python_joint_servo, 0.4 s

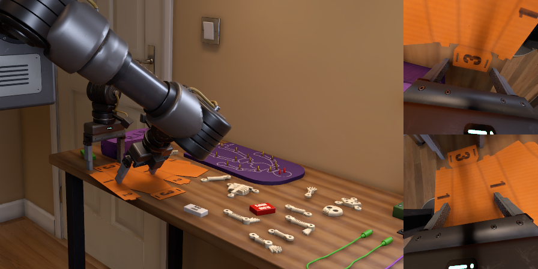R joints 51 12 -72 84 -60 -16 -135, 454 66 817, -6 60 -80, 100 10 0, 102. L joints 69 31 -97 104 -77 -21 -104, 439 211 812, 0 0 -100, -100 -10 0, 95. Torso joints 789. Base. Camera -293 -1142 1328, 60 75 -27, 79 -62 3
right.servo_j([0.886, 0.214, -1.261, 1.461, -1.050, -0.277, -2.355])
right.gripper.move(0.102)
left.servo_j([1.210, 0.550, -1.689, 1.813, -1.342, -0.368, -1.807])
left.gripper.move(0.095)
torso.move(0.789)
base.move(0.000, 0.000, 0.000)

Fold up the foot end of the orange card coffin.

right.servo_j([0.883, 0.208, -1.269, 1.443, -1.045, -0.282, -2.365])
left.servo_j([1.205, 0.550, -1.692, 1.802, -1.333, -0.371, -1.819])
left.gripper.move(0.075)
torso.move(0.788)
